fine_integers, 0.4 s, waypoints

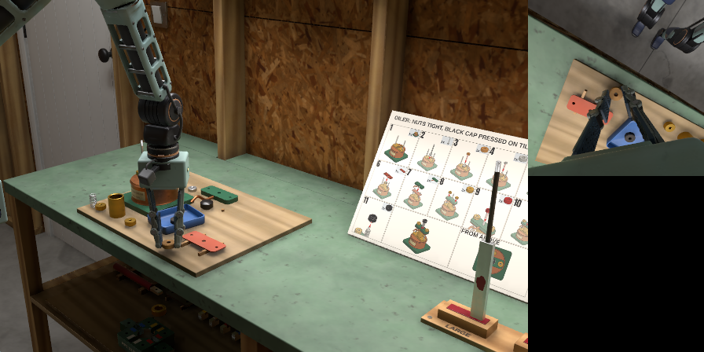R 413 -138 49, 0 1 -100, -70 71 1, 27. Base. Camera -305 -1131 650, 66 66 -36, 70 -71 0
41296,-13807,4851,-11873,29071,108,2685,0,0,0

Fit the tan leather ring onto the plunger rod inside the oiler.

44552,-8359,18103,-14136,28034,143,6,-6,8,0
